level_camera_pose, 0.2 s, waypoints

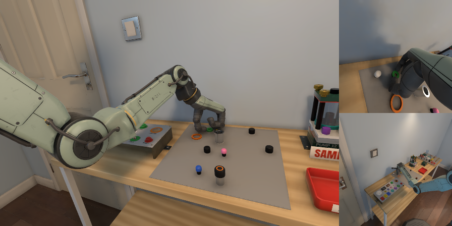R 119 335 641, 0 100 0, 97 0 26, 10, tips 22 34 128, 24 75 130, 8 52 88, -13 49 78. Camera 333, -4 35 93, 99 12 0
R530584410500600500597500526010t500500500i500500500m500500500r500500500

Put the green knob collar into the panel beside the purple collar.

R530584410500600500597500526006t501503499i501496499m500500496r500500497
